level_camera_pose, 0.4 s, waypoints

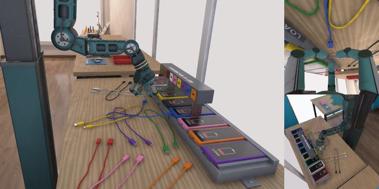R 28 367 967, 6 89 45, -76 -25 60, 27, tips 0 -22 136, 19 11 136, -18 10 136. Base. Camera 412, 2 36 93, 100 -4 0
R507592492506589545424475560027t500500500i500500500m500500500 B500500500

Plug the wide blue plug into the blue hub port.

R508591492510587548424476560027m499500500
